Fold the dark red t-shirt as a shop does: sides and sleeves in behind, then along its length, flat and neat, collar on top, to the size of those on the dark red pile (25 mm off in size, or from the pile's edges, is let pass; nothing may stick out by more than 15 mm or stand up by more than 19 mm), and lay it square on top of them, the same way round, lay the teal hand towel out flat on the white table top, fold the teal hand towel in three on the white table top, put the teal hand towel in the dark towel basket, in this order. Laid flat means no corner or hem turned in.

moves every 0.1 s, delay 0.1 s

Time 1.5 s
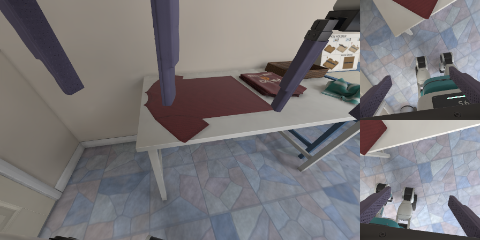C541 R564534297500600500598500481128e605482236 L477518285500600500598500481128e407474269 E511541

hold
E491499
E468497
E436493
E403490
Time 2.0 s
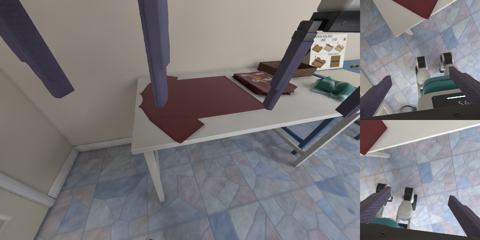C541 R558534301500600500599500488128e604482244 L473519283500600500599500488128e404474262 E507540

E379487
E367486
E368486
E384488
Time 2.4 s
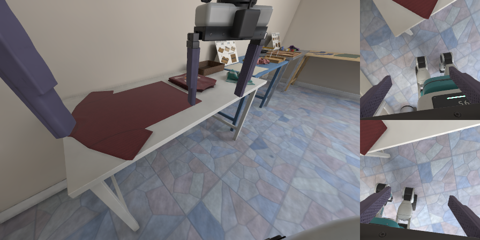C537 R514536321500600500592500539128e583483294 L449520263500600500592500539128e400475210 E477537

E411491
E447495
hold
hold
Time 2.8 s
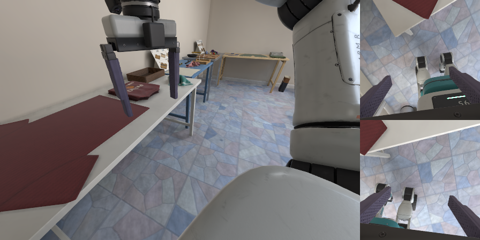C535 R479537320500600500572500570128e553484320 L439521242500600500572500570128e413476176 E456535

hold
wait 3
E502501
E518513
E547535
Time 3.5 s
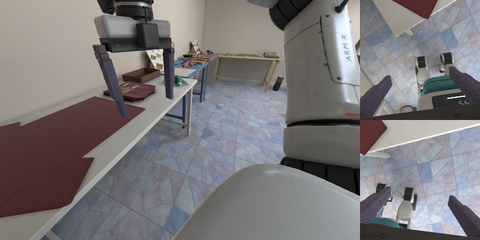C535 R478537320500600500571500571128e551484321 L439521242500600500571500571128e414476174 E455535

E581561
E609582
E622592
E618589
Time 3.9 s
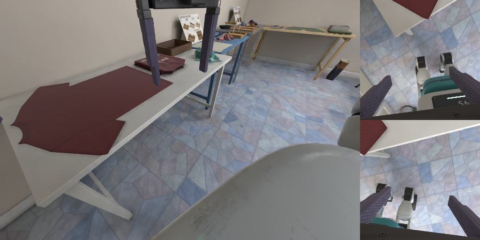C548 R505532324500600500588500548128e576479304 L445516260500600500588500548128e402471203 E472548

E597573
E563547
hold
hold
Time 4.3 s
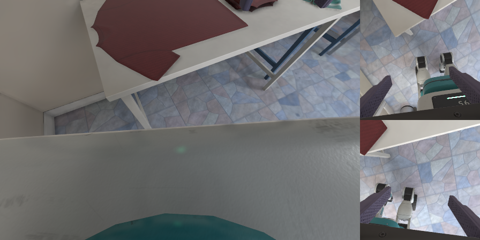C567 R545526318500600500600500505128e600473269 L464510286500600500600500505128e400465253 E498567

hold
hold
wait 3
E496485
E488458
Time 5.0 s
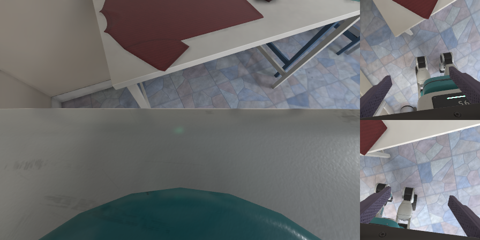C569 R549525316500600500600500501128e602473265 L466510288500600500600500501128e401465258 E500569

E479426
E474407
E474407
E480430
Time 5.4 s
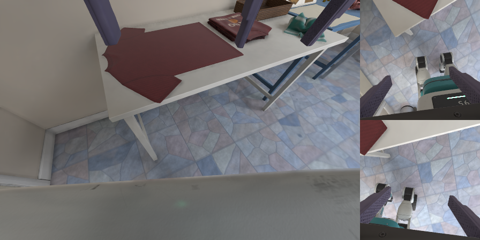C554 R543530315500600500600500508128e599477268 L463514281500600500600500508128e400469246 E496554

hold
hold
hold
hold
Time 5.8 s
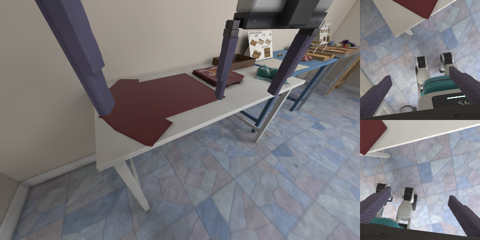C541 R537534314500600500599500514128e597482271 L459519275500600500599500514128e399474236 E492540

hold
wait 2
R500498500 L500498500
R500494500e500494500 L500494500e500494500
R500488500e500487500 L500488500e500487500
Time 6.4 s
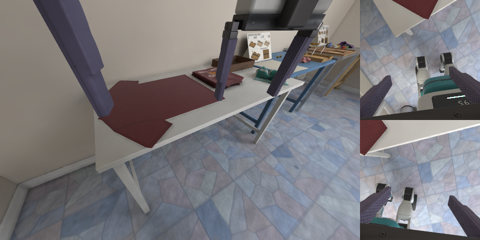C540 R537534314500600500599500514128e596482271 L459518275500600500599500514128e399474236 E492540

R500482500e500482500 L500482500e500482500
R500477500e499480500 L500477500e501480500
R500475500e499479500 L500475500e501479500
R500478500e500479500 L500478500e500479500
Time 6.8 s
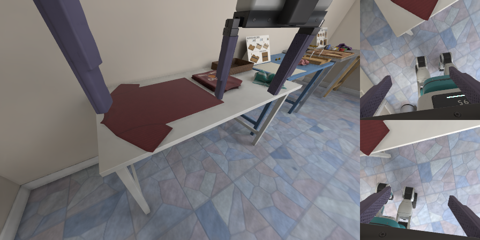C540 R537533314500600500599500514128e596483271 L459517275500600500599500514128e399475236 E492540

R500479500e500479500 L500479500e500479500
R500480500e500480500 L500480500e500480500
R500480500e500480500 L500480500e500480500
R500480500e500480500 L500480500e500480500
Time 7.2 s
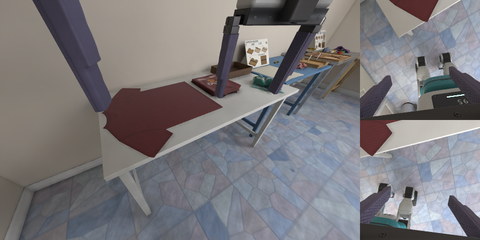C540 R537533314500600500599500514128e596483271 L459517275500600500599500514128e399475236 E492540

R500481500e500480500 L500481500e500480500
R500482500e500480500 L500482500e500480500
R500481500e500480500 L500481500e500480500
R500480500e500480500 L500480500e500480500
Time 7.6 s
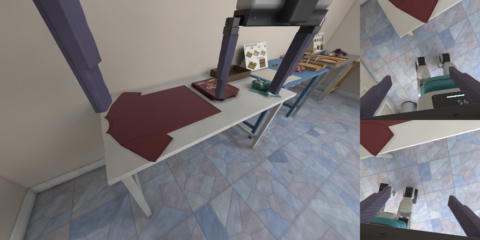C540 R537533314500600500599500514128e596483271 L459517275500600500599500514128e399475236 E492540

R500480500e500480500 L500480500e500480500
R500482500e501481500 L500482500e499480500
R500486500e502481501 L500486500e498481500
R500492500e501488501 L500492500e498488500
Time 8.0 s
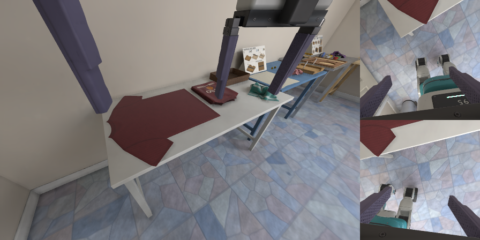C540 R537534314500600500599500514128e596483271 L459518275500600500599500514128e399475236 E492540

R500498500 L500498500
hold
hold
hold
hold
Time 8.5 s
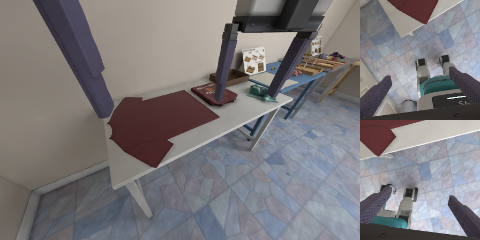C540 R537535314500600500599500514128e597482271 L459519275500600500599500514128e399474236 E492540

B500500498
B500500492
B500500482
B500500473
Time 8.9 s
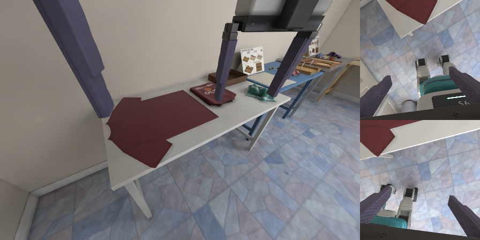C540 R537535314500600500599500514128e596482272 L459519275500600500599500514128e399474235 E492540

R501500500 B500500464
B500500456
L501500500 B500500448
B500500442
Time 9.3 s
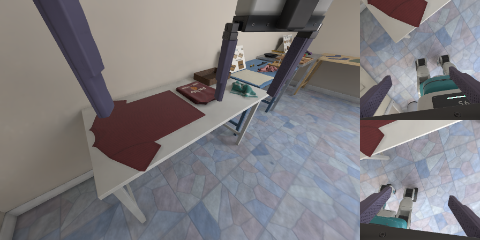C540 R537535314500600500599500514128e596482273 L459519275500600500599500514128e398474234 E492540

R501500500 B500500436
B500500431
B500500426
B500500423
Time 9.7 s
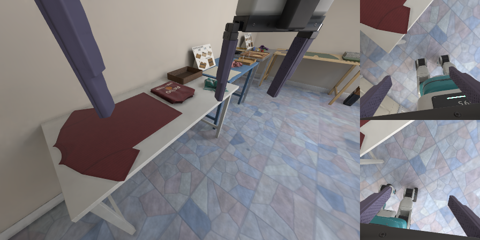C540 R537535314500600500599500514128e595482274 L459519275500600500599500514128e398474233 E492540

B500500422
B500500421
B500500421
B500500422
